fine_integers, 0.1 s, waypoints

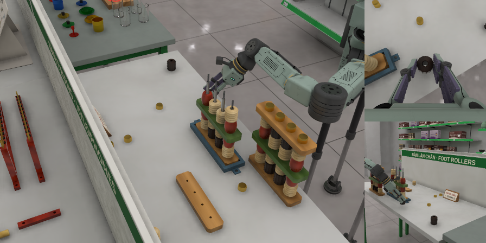R 620 -356 69, 49 -42 -77, -65 -76 0, 37. Base. Camera 1487 627 1021, -46 -61 -64, -80 60 0
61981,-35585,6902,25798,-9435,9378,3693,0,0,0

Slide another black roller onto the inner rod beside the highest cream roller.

63730,-30948,14964,26954,-7277,9800,0,-17,62,0
